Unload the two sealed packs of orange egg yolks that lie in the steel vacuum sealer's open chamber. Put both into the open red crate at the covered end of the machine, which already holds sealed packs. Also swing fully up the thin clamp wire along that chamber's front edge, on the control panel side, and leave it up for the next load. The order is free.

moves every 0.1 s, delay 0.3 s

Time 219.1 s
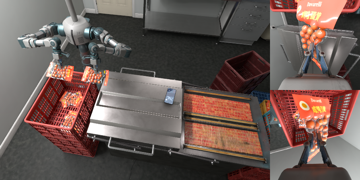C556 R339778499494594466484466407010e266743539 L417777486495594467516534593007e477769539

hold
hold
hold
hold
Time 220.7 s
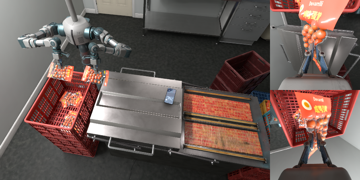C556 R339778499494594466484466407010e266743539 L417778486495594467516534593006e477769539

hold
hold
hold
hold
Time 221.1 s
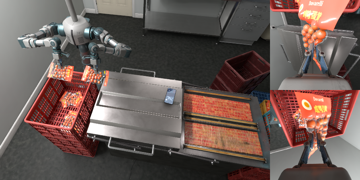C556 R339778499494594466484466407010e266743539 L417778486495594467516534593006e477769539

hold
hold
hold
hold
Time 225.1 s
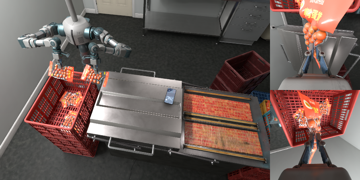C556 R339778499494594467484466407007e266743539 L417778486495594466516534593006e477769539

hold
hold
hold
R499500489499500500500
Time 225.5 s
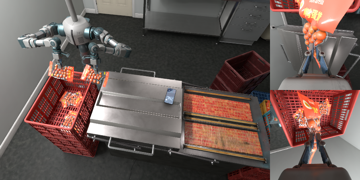C556 R339778499494594467484466407007e266743539 L417778486495594466516534593006e477769539

R499503475498500500500
R499506461498500500500
R500508453497500500500
R500509449496500500500
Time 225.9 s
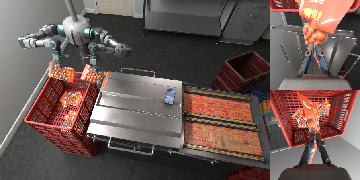C556 R339779494494594466484465408007e268744539 L417777486495594466516534593006e477769539

R499509448496500500500
R499510448496500500500
R499512449496500500500
R499521454496500500500
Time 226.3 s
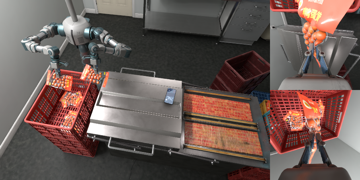C556 R338784472493593463484463409006e275747535 L417778486495594466516534593006e477769539

R499531462496500500500
R499541475
R499548487497499500500
R499551496
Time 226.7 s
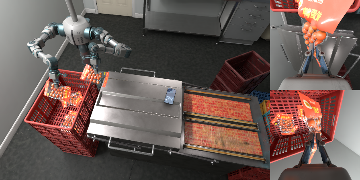C556 R338792453493592461484460410006e284751532 L417778486495594466516534593006e477769539

R499552502
R500553504
R500553503
R499552503
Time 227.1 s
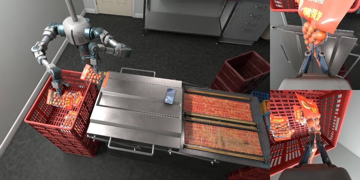C556 R338816448493591459485458411005e287765530 L417778486495594466516534593006e477769539

R499551503
R500552503
R500552503
R499550504
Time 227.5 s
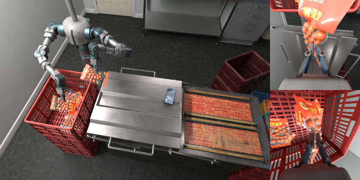C556 R338837448493591458485458411005e288774531 L417778486495594466516534593006e477769539

R500547505
R500542507
R501537508
R500534509
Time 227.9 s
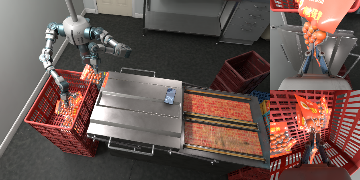C556 R338863449493591458485458411005e295790533 L417778486495594466516534593005e477769539

R501532511
R500526510
R500520508
R499515507
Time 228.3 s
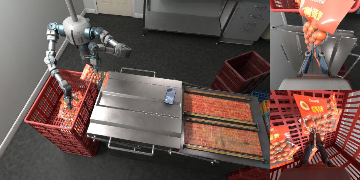C556 R339878452493591458485458411005e299796535 L417777486495594466516534593005e477769539

R499514507500501500540
R499507504500500500540
R499502502500500500540
R499499501500500500540
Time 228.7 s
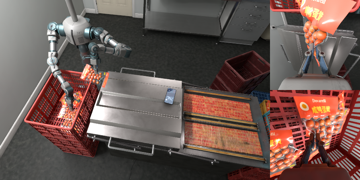C556 R339888454493590458484457411004e303803538 L417777486495594466516534593005e477769539

R499498502500500500540
R498497502500500500540
R498498501500500500535
hold
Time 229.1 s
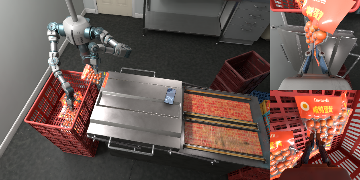C556 R339889455493590458485457411020e304804539 L417777486495594466516534593005e477769539

hold
hold
hold
R499497502
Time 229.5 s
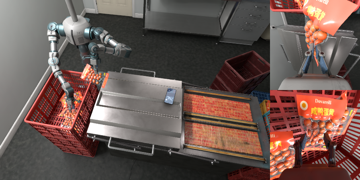C556 R339889455493591458485457411055e304804539 L417778486495594466516534593005e477769539

hold
hold
hold
hold
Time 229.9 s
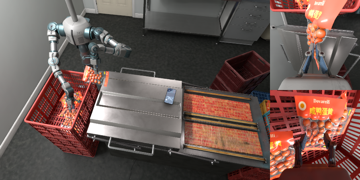C556 R339889454493591458485457411055e304804539 L417778486495594466516534593004e477769539

R499496503
hold
hold
hold
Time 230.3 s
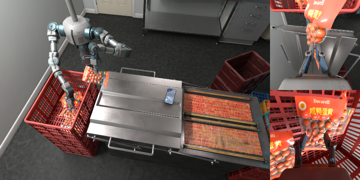C556 R339889454493591458485457411055e304804539 L417777486495594466516534593004e477769539

hold
hold
R500485505
R500472507
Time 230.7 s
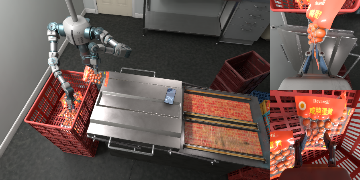C556 R339889455493590458485457411055e304803538 L417777486495594466516534593004e477769539

R499462506
R499457506
R499450504
R499445503
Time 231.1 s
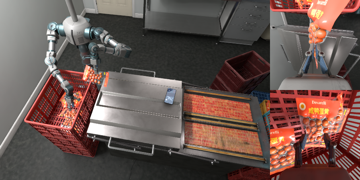C556 R340879456493590458485457411055e295798536 L417778486495594466516534593004e477769539

R499442502
R499442501
R499442501
R499442501
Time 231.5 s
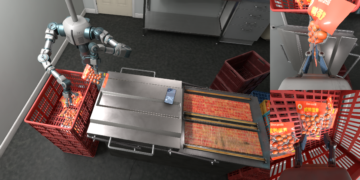C556 R340858457493590458485457411055e286786533 L417778486495594466516534593003e477769539

R499442501
R499443502 L498498501
R494444506 L489499495e495495494
R487447511501500500540 L477501488e487488486
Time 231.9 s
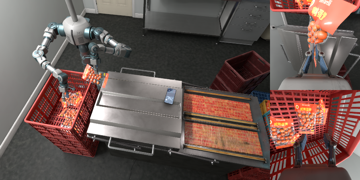C556 R340834457493590458485457411055e282773532 L417778486495594466516534593004e477769539

R476455518501500500540 L464502482e480486479
R467464524502501500540 L456503477e472491473
R460473529502501500530 L453504474
R458479532502500500500 L452504474
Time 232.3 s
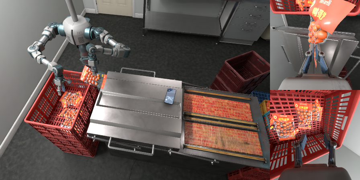C556 R335812461493591458485458411066e274761533 L409779481495594467516534593004e472765533

R457482534503500499500 L453504474
R457482535 L454504475
R457482534503500500500 L454504474
R458482533 L454504474
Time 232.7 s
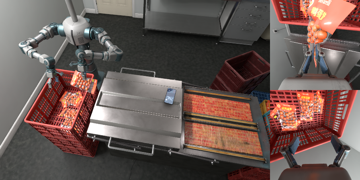C556 R318803474494592461484460410096e255757542 L389782469495594467516533593004e455764521

R458483533503500500500 L454505474e453498484
R458483534503501500500 L453505474e451496487
R458482533503501500500 L453504474e449496490
R460484532 L454506475498500501500e446498492
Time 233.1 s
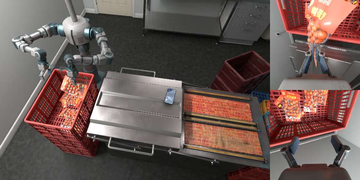C556 R303796486494592462484462409096e243755551 L372784459495594468516533593004e440764514

R469487525502500500500 L456512475e447500496
R479490518502500500500 L460520477
R490495510 L470533483499501501500
R498497503 L481543490
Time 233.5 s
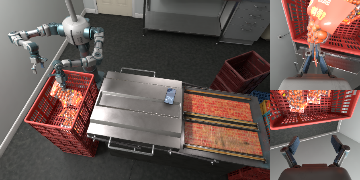C556 R284789500494594465484465408096e227753569 L349789446495594467516533593004e413761510

L492549496500500501500
L499551500
L502553503500500501500
L502552504501500501500
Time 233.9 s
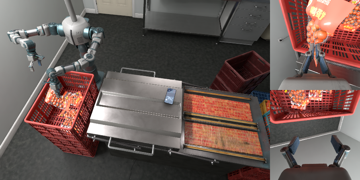C556 R281788502495594466484466407096e225753572 L339806440495595468516533593004e401769511

L501552504
L501551504
L501551504501500500500
L502550504e486520507
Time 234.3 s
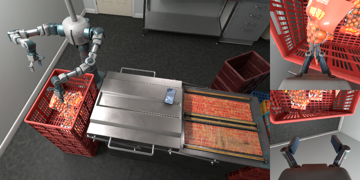C556 R282788502494594467484466407096e225753572 L339830440495595469516531594004e401782512

L501549505
L502546505500500501500
L502541507
L502536508
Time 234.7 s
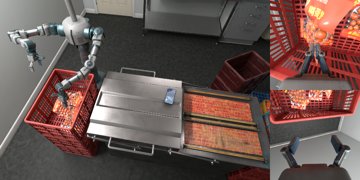C556 R281788502494594467484466407096e225753572 L339853441496595470516530594004e397791515

L503533510
L503531511
L504525509
L502519508
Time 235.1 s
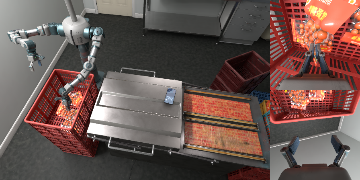C556 R281788502494594467484466407096e225753572 L340871444495596471516529594003e393800519

L502515507
R501499501 L503514506501500500540
L503509504500500500540
L502503502500500500540
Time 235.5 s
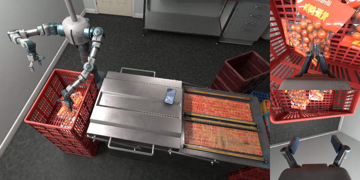C556 R281788503494594466484466407096e225753572 L340880447495595471516530594003e392804522

L503500501500500500536
hold
hold
hold
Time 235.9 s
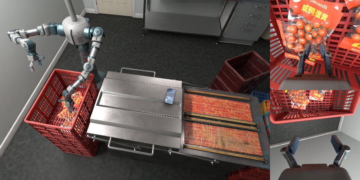C556 R281788503494594466484466407096e225753572 L340883447495596471516530594042e391805523

hold
hold
hold
R503499500 L504498502
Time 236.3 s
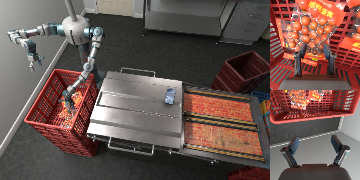C556 R281788503494594467484466407096e225753572 L340883447495596471516530594055e391805523

hold
L504498502
hold
hold
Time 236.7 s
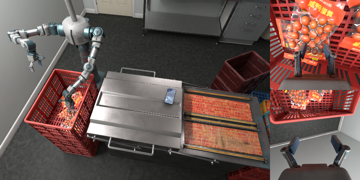C556 R282788502494594467484466407096e226753571 L341883447495595471516530594055e392806522

hold
hold
hold
L502486504e508494495
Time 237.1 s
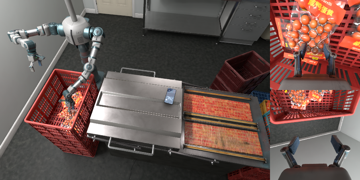C556 R282788502494594467484466407096e226753571 L341883447495596471516530594055e393806522

L502473506e519490491
R502498501 L503463506e521488489
L502458505
L502451503501500500500
L501446501
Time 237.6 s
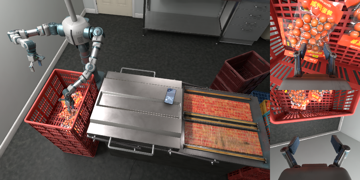C556 R282788502494594467484466407096e226753571 L341878448495595471516530594055e398804520

L501444500
L501443501e506474491
L501443500e503472491
L501443500e501473493
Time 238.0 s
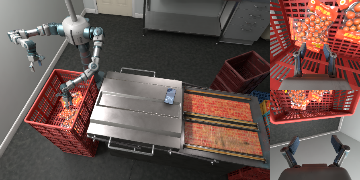C556 R282788502494594467484466407096e226753571 L342856449495596471516529594055e407795515

L502444501e500474494
L502444504500500500540e501474495
L503447512500500500540
L504451522500500500540
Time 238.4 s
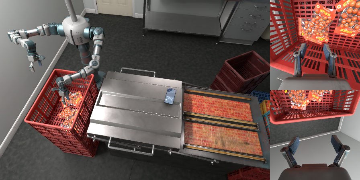C556 R282788502494594467484466407096e226753571 L342832449495596471516530594055e410783512

L507460533499500500500
L508468542
L510475547499500500500e520494501
L510478549499500500500e517494501
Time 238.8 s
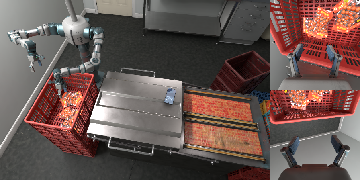C556 R282788502494594467484466407096e226753571 L343813454495595471516530594084e413777511

L510480550e516496502
L509481547500500500500
L507484537
L505490526500500499500e505492500
